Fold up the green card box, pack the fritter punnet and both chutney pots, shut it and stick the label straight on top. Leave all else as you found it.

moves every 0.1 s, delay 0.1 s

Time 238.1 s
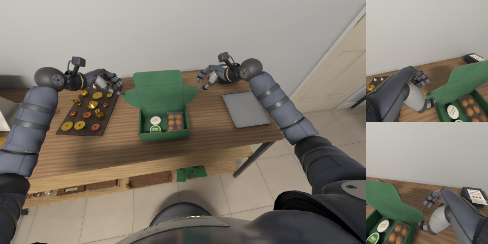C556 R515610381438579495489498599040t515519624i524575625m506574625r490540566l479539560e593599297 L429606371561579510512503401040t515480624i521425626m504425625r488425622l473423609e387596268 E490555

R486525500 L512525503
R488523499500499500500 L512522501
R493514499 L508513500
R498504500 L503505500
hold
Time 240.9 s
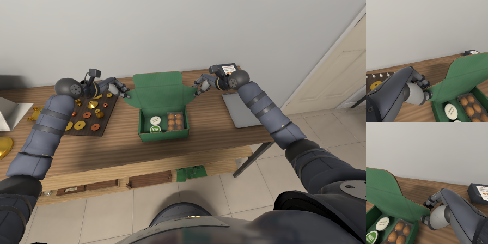C556 R510621381438579494487498599008t515533624i524555626m506558625r490540566l479539560e588604296 L435616372561579509511502401001t515462625i521446626m504447626r488445622l472443609e391601268 E490555

Rt500504500i500499499m500495500 Lt505466481i498522491m501509494r501508497
Rt500504500m500495500 Lt506462477i498522489m501509495r501507497
Rt501507498i498494498m500497498r500500499 Lt505462478i497523489m501509496
Rt502521491i496485495m499491494r500500497l500500498 Li497523488r501506497
Rt505534482i494479491m498485490l501500497
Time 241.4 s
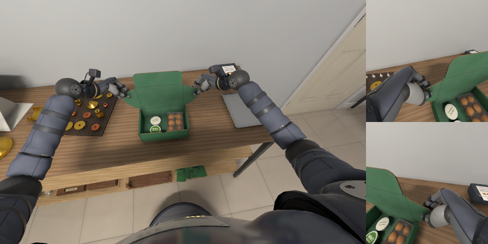C556 R510621381438579494487498599000t515537624i524553625m507552626r490540566l479539560e588604296 L435616372561579509511502401000t516460624i521448626m505448624r487449622l472451609e391601268 E490555

Rt505537479i494478489m498484489r500500497
Rt505537479i493477489m498483490r500500497l501501497
Rr500500497
Rr500500497l500500498
Rr500500497l500500498
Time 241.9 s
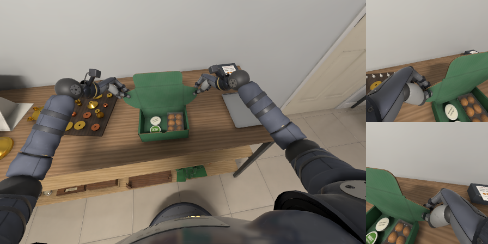C556 R510621381438578494487498599000t515539624i524550626m506550624r490540562l479540556e588604296 L435616372561578509511502401000t515461624i522449626m505449624r488450622l472451609e391601268 E490555

R500500498498503500500 L500500498498497500500
R500500494495509500500t506538478r500501497l500501498 L501500496496492499500
R500500491493512500500 L501500494494488499500
R499500490493513500500 L501500493493487498500
R499500490493513500500i493479489r500501499l500501498 L502500493492487497500
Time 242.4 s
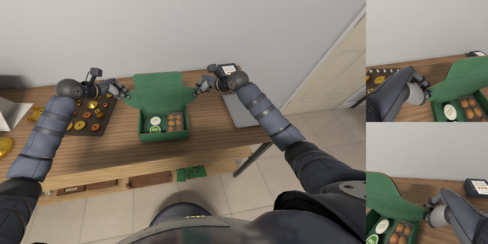C556 R510621379438578496498504600000t514538624i524549625m506551624r490541558l479540553e587605294 L435616371561578511521497402000t515461624i522449625m505449624r488449622l472451609e391602267 E490555

R498500491493513502500 L503500494493487496500
R497501491492513503500 L504500494493486496500
R496501490492513503500i493481490r499501499 L505501494493486496500i497522489m500507496
R495501490493513503500 L505501494493487495500
R493501491493513504500e491506497 L506501494494487494500
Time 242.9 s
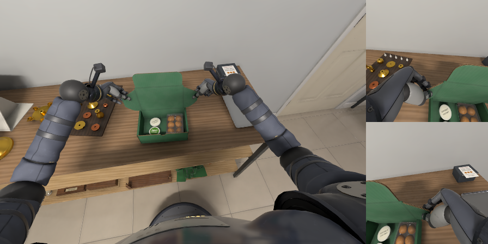C556 R510621375435576502522517596000t514538624i524548625m506551625r490542557l478541551e584609292 L435616368562576517545484412000t515461624i521450625m504449624r488448622l472451609e393604265 E490555

R492501491493513504500 L507501495494487494500
R491501491493512505500 L508502495494488493500
R490502491494512506500 L509502495495488492500
R489502492494513506500 L510502495496488492500
R488502492494513507500 L510503496496488491500
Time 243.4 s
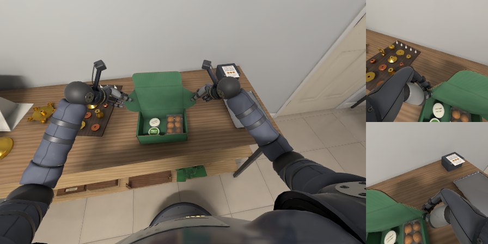C556 R508621371431572510543530585000t513538624i524548625m506552624r490542556l478541551e579613290 L437616366564572526562471427000t515461624i521449626m504448624r488449622l472451609e397608265 E490555

R487503493495512508500 L511503496496488490500
R486503493496512507500 L512503496496487491500
R486503493497513505500 L513503497498487494500
R485503493498514503500 L514503498499487495500
R484503494499514503500 L514503498500486495500
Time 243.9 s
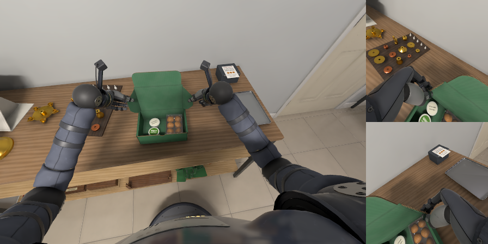C556 R505621369430567524561538569000t514538624i524549625m506553624r490542556l478541551e571617287 L439616364561569540577463447000t516462624i521449626m504446624r488448622l472451609e403612265 E490555

R483503495499513503500 L514503498500486495500
R483503495499513504500e479505498 L514503499500487495500
R483503496499513504500e482503501 L514503500500487494500
R483503497499513504500t509538478i493479489r500501500e485500505 L514503501500487494500i497524487m501509497r501508496
R483502498499513504500e488497508 L515503501500487495500
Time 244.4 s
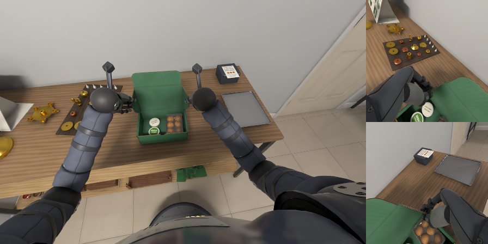C556 R502621367441567544579538548000t514538624i525549625m506554624r490542556l478541551e561620286 L442616363547568556588463471001t515463624i521448626m504446624r488447622l472451609e412615266 E490555

R484502498499512504500e488496509 L515502502501487495500e518503506
R487505495504509505500m498478488e496500500 L514505498505491495500e508505495
R490510489511503506500e509509481 L512509490512497496500e498512475
R493514484516498506500e516515466 L510512483518502497500
R495517483518496505500i494478489m498479489 L510515482520503498500
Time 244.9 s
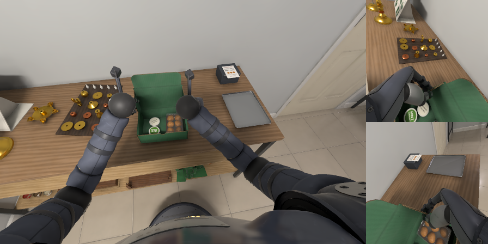C556 R499622365451562562587537532000t513538623i523550626m507555625r490543556l478541551e558620286 L444617361533563571593464489001t515462624i521448626m505445625r487446622l472451609e417618264 E490555

R494519485518496505500m498478488 L510517484520503498500
R494521487518496506500 L510519486519504498500
R494522489518496506500e512509461 L509520487519504499500e494507457
R494523490518496505500e502510456 L509521488520504499500e499506459
R493520492514495504500e498507465 L509518492515505498500e506505467
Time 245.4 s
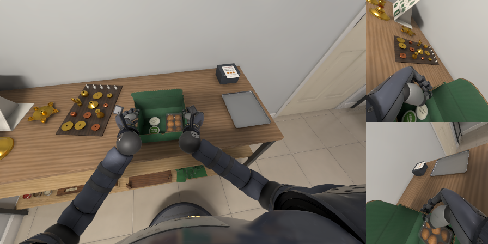C555 R500629359449534579586526544000t513539623i524550626m507555625r490543556l478541551e567626268 L445623353530535588594475478000t515462624i521448626m505445625r487446622l472451609e413624241 E490555

L509512497507505498500
R495507499
hold
hold
Rt509532484i494481491m498482491r500500499 Lt502479492i498513495m500505499r501505498
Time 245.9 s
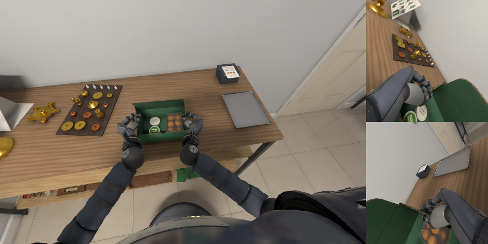C556 R500632356449521583585522547000t514538623i524550626m507555625r490543556l478541551e565628259 L446627350531523592594480474000t515462624i521448626m505445625r487446622l472451609e416626232 E490555

Rt508525489i496485493m498486493r500501499l500501500 Lt501500500i500501500m500501500r500501500
Rt507517494i497489496m499489496 Lt500501500i500499500m500499500r500498500l500498500
Rt507513496i499491496m499491496 Lt500502500i501498500m500497500r500497500l500497500
Rt508511497i503492497m501492497 Lt499502499i500495500m500496499r500495500l500495500
Rt505509498i499494498m500494498 Lt499506499i500490499m500492500r500491499l500488500
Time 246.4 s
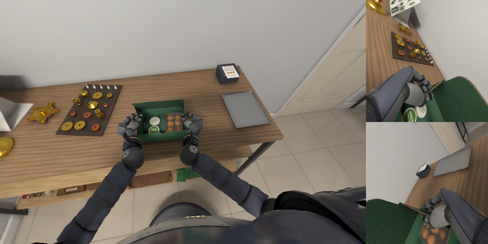C556 R499633356447522582585522548001t516537624i524551626m506555626r490544555l478542551e565628258 L447627350533522592593478472008t515466625i522444627m505443625r487444622l472449609e415626232 E490555

Rt502507498r500499501l501499501 Lt499513499i500488497m500488500r500486499l500484500
Rt501507498i498494498m500495498 Lt500509501i499485497m499490501
Rt500506498i498495498r500499502l501499502 Li499488497m499493500r500493500l500491500
Rt500506499r500499502l501499502 Li499496500m499497500l500494500
R497502500t500506499r500499503l500499502 Li500503501m499498500
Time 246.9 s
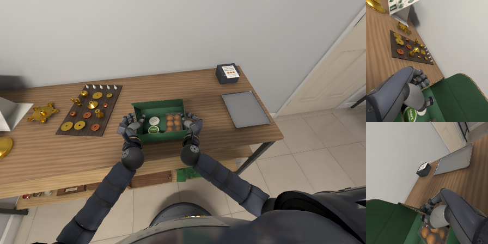C556 R499633356446522581584523549003t517535624i525551626m507555626r490543557l478541552e566628258 L448627350534522591593477470034t515477625i521426623m504430625r487430621l472431609e415626232 E490555

Rt501506499i499497499l500499502 Li500505502
R498502500m499496498r500499502l500499502 Lr500501500
R499502500e498501495 Lm500501500
R500502500r500500501l501500501e497501493 Li500501500m500502500
Rt501506498i500498499r500500501l501500501 Lr501501500
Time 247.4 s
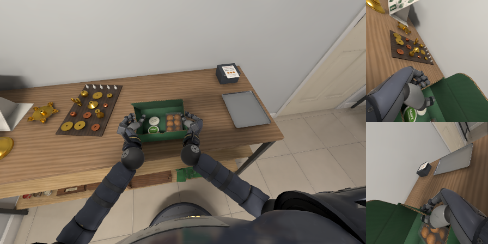C556 R499633356446522581583523550004t516534625i524550626m506555626r490541560l478540555e566628258 L448628350535523591593477470032t515476625i521430625m503429625r487430621l472428609e415626232 E490555

Lm501502500
Rl500500501
Rr500500501 Lm501502500
Lm500502500
hold
Lr499500501
hold
L502491492t500507499i500492500m500494499r499493500l500492500
L504476477t500516499i500484500m500483499r500487500l500484500
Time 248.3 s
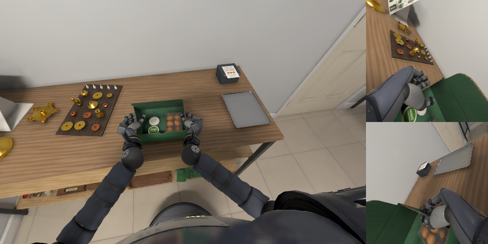C556 R499633356445522581583524550003t516534624i525550625m506554626r490541562l479540556e565628256 L448627350535523591593477470032t515476625i521430625m504430626r487430622l472428609e415626232 E490555

L494472472497502503500t500517499i500483500m500482499r500479499l501485500e481494486
L476480479492507510500t500512500m500483499r501482499e457483494
L463487490487511517500i500495500m500494500r500492499e442473504
L461490498484514521500m500500501r500501500l500498499e441465512
L468490504483514522500m500503501e448463521
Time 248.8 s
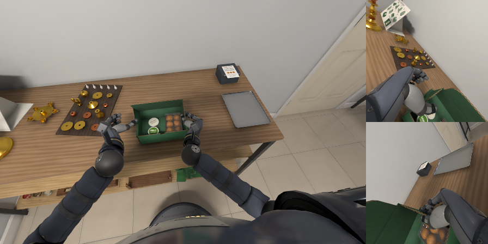C556 R499633356445522581583523550002t516534624i524549625m506553625r490541562l479540556e566628257 L438617340539541582592489462069t515494624i521412625m504409625r487408621l473412609e400619228 E490555

R500501500500500500500t500506499 L478488509483514522500
L484485512483514522500
L486485513483515522500
L486486512483515522500
L486486512483514522500
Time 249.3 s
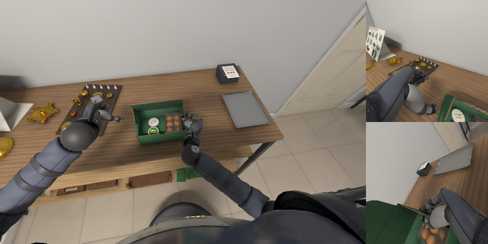C556 R499633356445522581583523550002t515534625i524549625m506553625r490541562l479540556e566628256 L427612344532578553578509438068t515494624i521412626m504411625r487411622l473410608e380602243 E490555

L490486512483515521500
L496484513484517518500
L507481513485521511500
L521477514487525503500
L532476514488526497500
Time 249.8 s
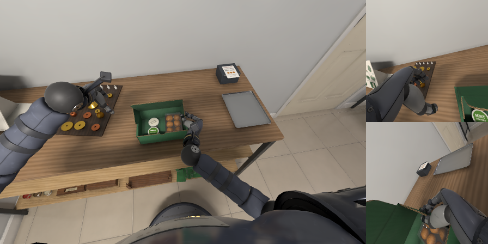C556 R499633356445522581583523550002t515534625i524549625m506553625r490541562l479540556e565628256 L425603349518597518550507414068t515494624i521412626m504412625r487411622l473410608e377589261 E490555

L538477514489525496500e515484537
L542483515491521497500
L546492516494515499500
L550499517496510500500
L552501517496509501500
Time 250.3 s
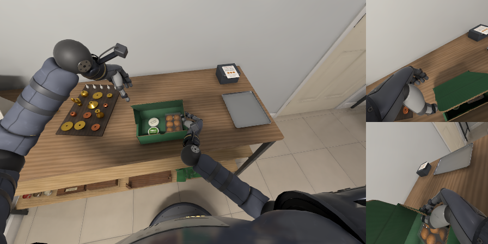C556 R499633356445522581583523550002t515534625i524549625m506553625r490541562l479540556e565628256 L447595356524597494514490401068t515494624i521412626m504412625r487411622l473410608e387583281 E490555

L551501517497509501500
L551500517497509501500
L547502513498508501500
L541508505500506500500
L528509500502504500500
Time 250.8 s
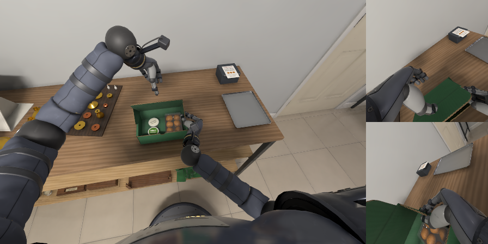C556 R499633356445522581583523550002t515534625i524549625m506553625r490541562l479540556e565628256 L474596364520597484498484401068t515494624i521412626m504412625r487411622l473410608e407580297 E490555

L512505499
L502501500
hold
hold
Rt501512497i499498500m500496499 L499501497
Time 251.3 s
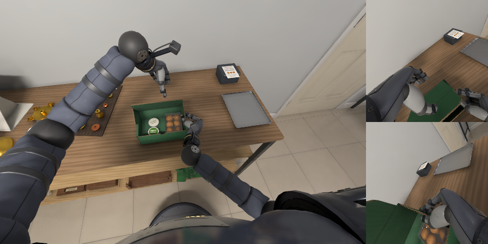C556 R499633356445522581583523550002t515534625i524549625m506553625r490541562l479540556e565628256 L479598364520597486496486401068t515494624i521412626m504412625r487411622l473410608e412581299 E490555

Rt502519494i498495498m500493497r500500499l500500499 L498503494500499500500
Rt502524491i497492497m499490495r500500497l500501498 L497504492e493502496
Ri497491496l501501498 L498505491500499500500
Rm499489494r500500497l501501498 L500507487503499499500
Rm499489494r500501497l500501498 L502511483505499499500
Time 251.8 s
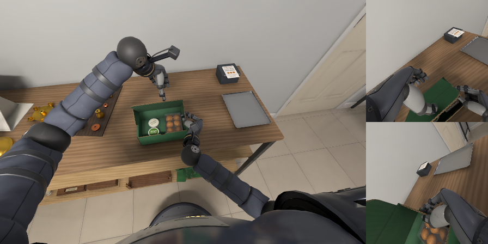C556 R499633356445522581583523550000t514537624i524549625m506553625r490541560l479541554e565628256 L478600360520597487498487401068t515494624i521412626m504412625r487411622l473410608e410582297 E490555

Rt503521492 L502515482506500500500
L502518484507500500500t500501500
Rt504521492i497492497r499501498l500500498 L502522488508500500500t499502500
L502525491508500501500t499503500
L501526496509500500500
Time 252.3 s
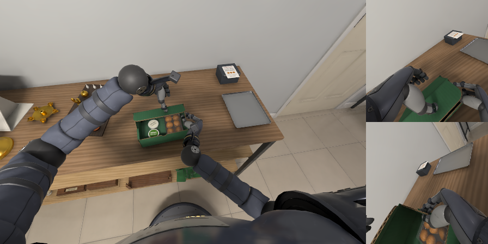C556 R499634356445522581583523550000t513537624i524549625m506553625r490543556l478541551e566628256 L480608353521598500498500400067t516494624i521412626m504412625r487411622l473410608e405590290 E490555

L499525501510500500500t498502500
L498524506510500500500
Rt506521492 L498521509510501500500t497501500
L498514507
Lt497499500
